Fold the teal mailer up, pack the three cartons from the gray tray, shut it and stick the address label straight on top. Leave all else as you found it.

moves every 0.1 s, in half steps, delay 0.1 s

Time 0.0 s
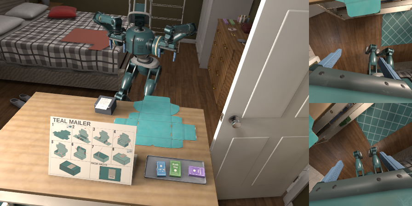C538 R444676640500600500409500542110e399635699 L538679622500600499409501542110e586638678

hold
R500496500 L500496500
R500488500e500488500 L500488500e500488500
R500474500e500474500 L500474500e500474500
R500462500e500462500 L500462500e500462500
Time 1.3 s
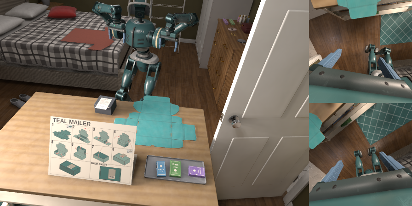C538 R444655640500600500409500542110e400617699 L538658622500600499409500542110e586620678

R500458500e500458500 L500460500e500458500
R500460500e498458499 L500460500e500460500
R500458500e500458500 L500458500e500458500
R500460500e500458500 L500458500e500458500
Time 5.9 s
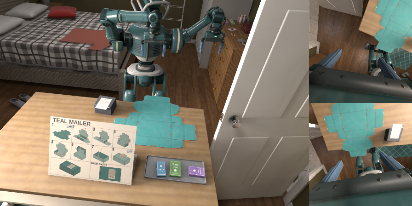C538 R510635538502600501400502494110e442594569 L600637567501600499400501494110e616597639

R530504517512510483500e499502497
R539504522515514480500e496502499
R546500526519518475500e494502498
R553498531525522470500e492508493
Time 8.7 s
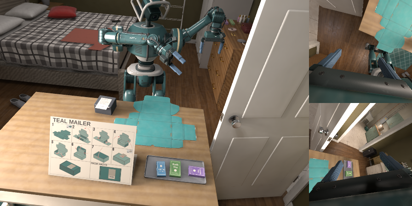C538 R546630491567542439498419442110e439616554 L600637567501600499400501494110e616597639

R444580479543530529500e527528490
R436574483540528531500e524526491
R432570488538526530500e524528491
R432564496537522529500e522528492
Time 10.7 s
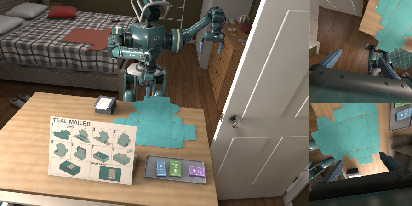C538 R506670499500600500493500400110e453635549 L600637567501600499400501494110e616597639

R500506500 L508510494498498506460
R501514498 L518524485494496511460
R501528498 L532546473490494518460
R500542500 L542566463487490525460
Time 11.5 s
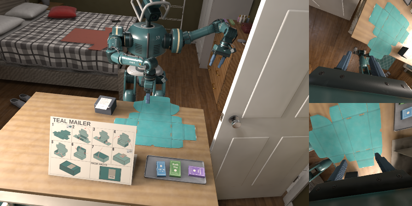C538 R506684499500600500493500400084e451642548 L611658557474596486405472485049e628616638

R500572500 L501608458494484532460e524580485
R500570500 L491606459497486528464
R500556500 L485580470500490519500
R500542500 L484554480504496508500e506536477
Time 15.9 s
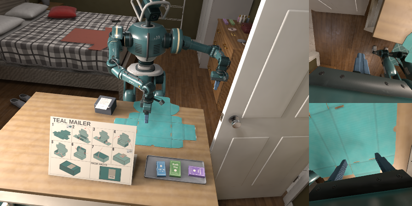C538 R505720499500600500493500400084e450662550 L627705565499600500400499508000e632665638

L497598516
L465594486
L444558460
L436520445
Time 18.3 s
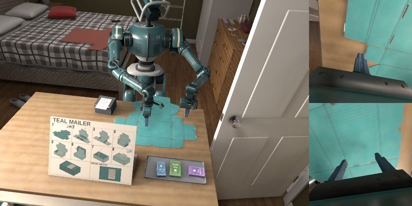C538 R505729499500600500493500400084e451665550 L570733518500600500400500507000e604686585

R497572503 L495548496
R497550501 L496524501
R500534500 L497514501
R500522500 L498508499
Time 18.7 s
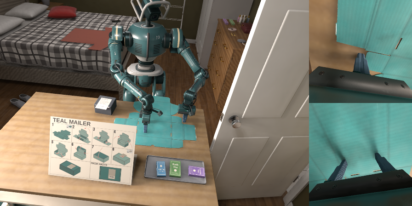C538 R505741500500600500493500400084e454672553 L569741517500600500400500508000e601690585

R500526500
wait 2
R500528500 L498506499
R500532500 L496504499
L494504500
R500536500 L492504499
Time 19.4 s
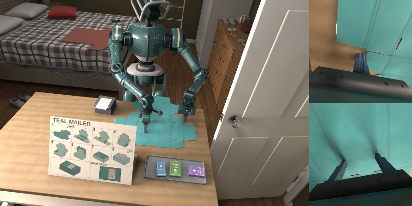C538 R505741500500600500493500400084e455672553 L569741517500600499400500508000e601690585

L485504499
L482504498
L484504499
L482504498
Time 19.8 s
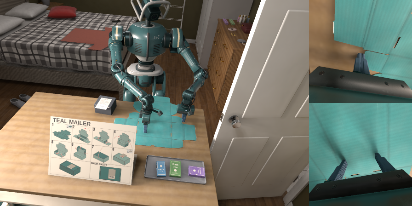C538 R505741500500600500493500400084e455672553 L568741517501600500400501507000e600690585

L482504498
hold
hold
L482502498
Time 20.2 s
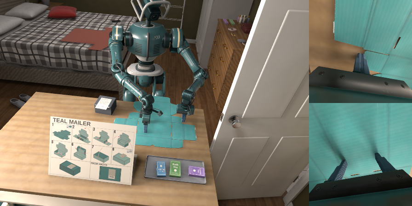C538 R505741500500600500493500400084e455672553 L568741517502600499400502507000e600690585

L484500497
L486494497
L487486496
L482474496501502511500
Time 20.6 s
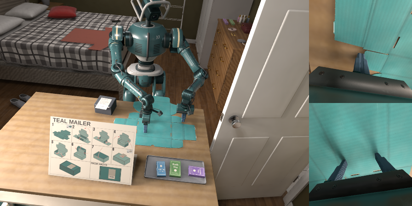C538 R505741500500600500494500400084e455672553 L567740518502600500400502507000e600690584

L476464496501502517500
L461454497503502522500
L444452498504500527500
L423466502503500522500
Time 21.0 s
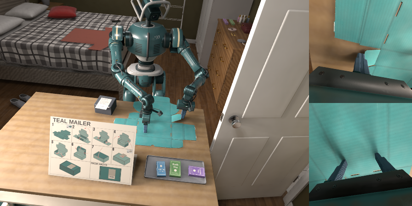C538 R505741500500600500494500400084e455672553 L563730518490600501401490507000e601688584

L408488503502502513500
L415506503
L423520502501500498500
L438540502501500492500
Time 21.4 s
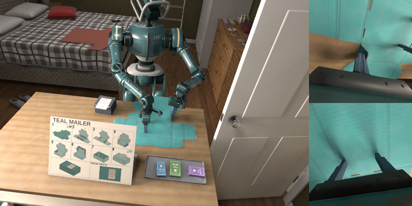C538 R505741500500600500494500400084e455672553 L547729519485599501401485508000e595690581

L451552500500500487500e467512487
Re501508503 L471552499499500489500
L486542497500500494500
L497528497
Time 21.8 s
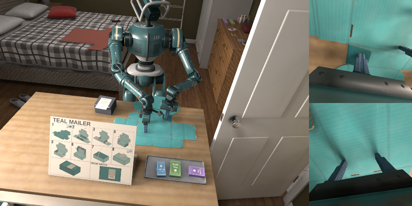C538 R505741500500600500494500400084e455672553 L538738520493600500401493508000e588693578

L499516496
L501514496
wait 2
L508500494500500500540
L519482494500500500540
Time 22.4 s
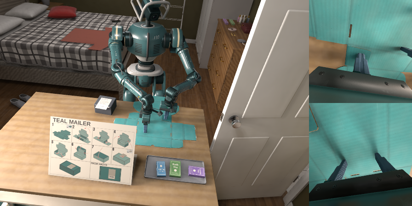C538 R505741500500600500494500400084e455671553 L537739520493600500401493508000e587694578

L532452494501500498540
L540430494501500496540
L537426496500500494540e527462488
L530438498501500492536e528456486
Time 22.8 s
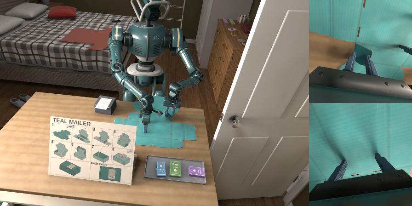C538 R505741500500600500494500400084e455671553 L544728520495600500400495508032e591691578

L522478499501500492500e520470492
L515518499502500494500
L507552498
L503566497
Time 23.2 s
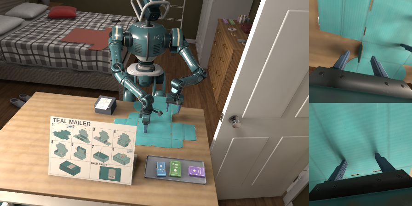C538 R505741500500600500494500400084e455671553 L548725520500600500400500508064e595685576

L501558496
L499540496500500500500
L499520496
hold
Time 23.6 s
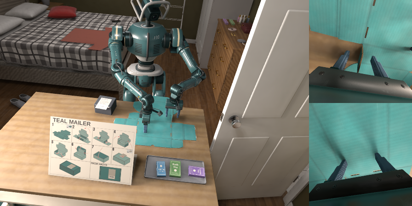C538 R505741500500600500494500400084e455671553 L548735520500600500400500508064e594689579

hold
hold
L501504496
hold
L502506494
L501508492
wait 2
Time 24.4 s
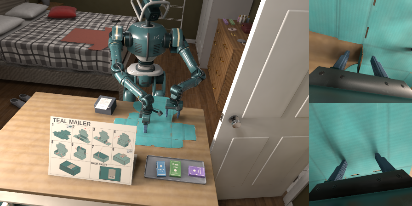C538 R505741500500600500494500400084e455671553 L548735520500600500400500508064e594689579

L501504496
L501504496500500500460
R500526500 L501504496500500500460
R500508500 L501504496500500500460
R499476502 L501504496502500501460
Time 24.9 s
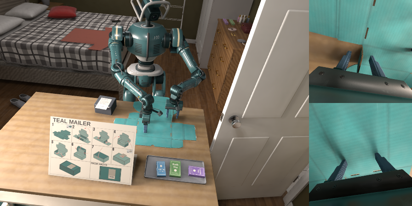C538 R505741500500600500494500400084e455671553 L548736520500600499400500508050e594689579

R499434504500504500500 L501502498502500501460
R487410514498520499500 L500498500500500500464
R469420536500540500500
R453444552500558500500e406486498
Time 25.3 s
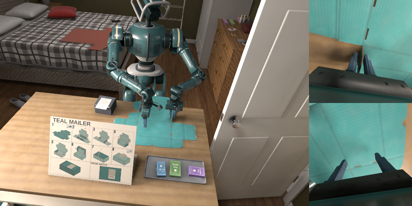C538 R502727503500600500480500402084e443666550 L548736519500600500400500508009e594689579

R447458558500568500500e406490504
R443466563502572501500 L501502498500504500500
R443470563503572499500 L504500493500512500500
R443470563503572499500 L510498482500526500500
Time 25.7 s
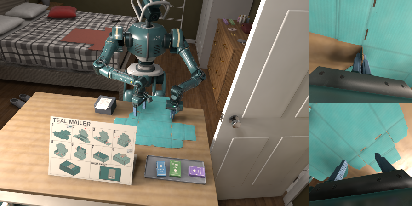C538 R491719516500600499435499424084e424665552 L549736519500600500401500511002e594689578

R443470563502572501500 L518498470500542500500
R443470563502572501500 L519500462500552500500
R442470565502572501500 L518502460498554499500
R443470563502572501500e432492532 L512500458498556499500
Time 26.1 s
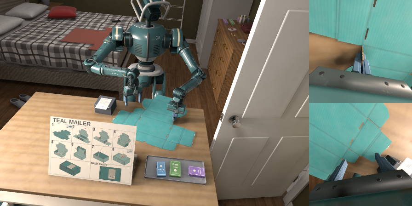C538 R480713527500600499409500459084e413666556 L552735513500600501408500540002e593686576

R443470561500570500500 L507500454498556499500
R453476552500558500500 L500500456499556502500
R466484537503542499500 L493500458499556502500
R483492520503524499500 L486500459498556499500
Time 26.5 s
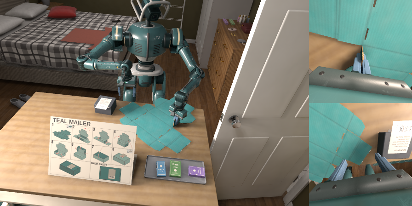C538 R470707538500600499400500503084e400664563 L553735504500600501431499573002e589681571

R493496508502510501500 L484502461498556499500
L479500463498556499500
R500500500 L474500466497556501500
L465500471499556502500
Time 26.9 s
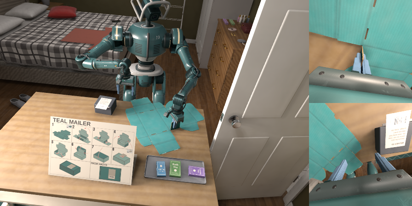C538 R468706540500600500401500511084e398664564 L549735496500600500466500594002e580677565

L462500476500556500500
L457500483500556500500
L455500489497556501500
L453500495497556501500
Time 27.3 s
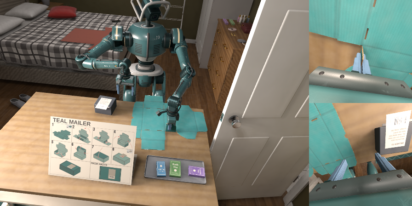C538 R468706540500600500401500510084e398664564 L541735491500600501506499600002e570674561

L453500501500556500500
L451500509500556500500
L450500517500554500500
L451502526499554502500e500504500
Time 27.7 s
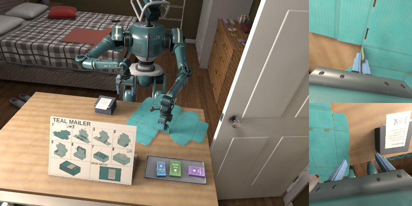C538 R468706540500600500401500510084e398664564 L530735492500600500546500589002e563673559

L454502531499556502500e508504501
L457500538502556501500
L460500543502556501500
L464500549501556503500
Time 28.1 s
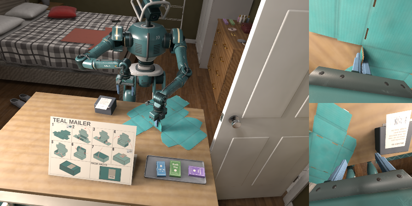C538 R468706540500600500401500510084e398664564 L521735499501600500577499564002e564674560

L469500553499554502500
L477500556500554500500
L482500553502556501500
L491500539502556501500
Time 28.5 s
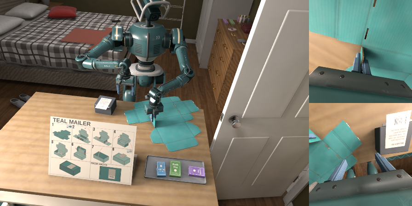C538 R468706540500600500401500510084e398664564 L515735510500600499596500528002e569677562

L499500523502554501500
L501500503502544501500
L501500485500530500500
L500500481500516500500
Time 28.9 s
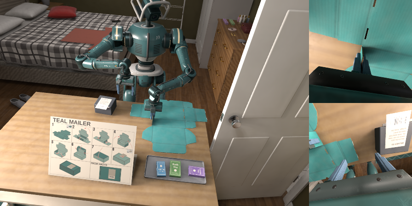C538 R468706540500600500401500510084e398664564 L515735513500600500600500493002e572677562

hold
hold
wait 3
L499498502
L499496504
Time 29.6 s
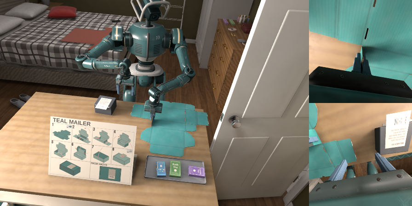C538 R468706540500600500401500510084e398664564 L515735511500600500599500488002e570676562

hold
hold
hold
R509506510500500500460 L500500500500500500540
R525514521500500500460 L500500500500500500540
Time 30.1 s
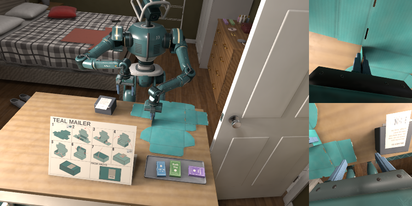C538 R468706540500600500401500511084e398664564 L514735512500600500599500489002e570676562

R547526541500500500460 L502500501500500500540
R564536555500500500460 L502498501500500500540
R574542567500500500460 L499484502500500500540
R576544568500500500460 L499464504500500500540
